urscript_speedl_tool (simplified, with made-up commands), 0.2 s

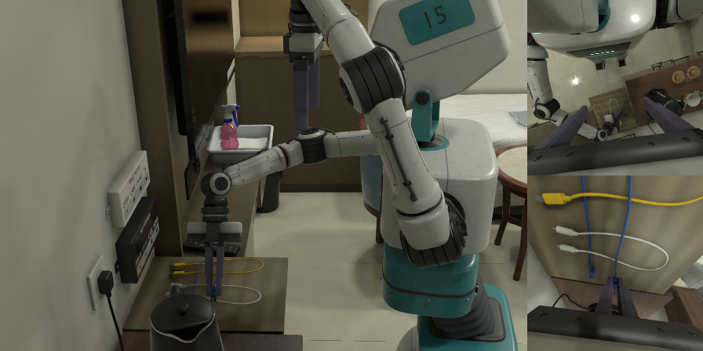R -151 860 1213, -3 85 -52, 100 1 -4, 11. L 76 401 1176, 0 100 0, -23 0 -97, 128. Base. Camera 909, -2 42 91, 100 4 0

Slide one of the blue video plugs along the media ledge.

right: speedl(in_tool([0.047, 0.151, -0.102, -0.38, 0.00, -0.60]), a=5)
right: rq_move(255)
left: speedl(in_tool([0.000, 0.000, 0.000, 0.00, 0.00, 0.00]), a=5)
left: rq_move(0)
set_base([0.000, 0.000, 0.00])
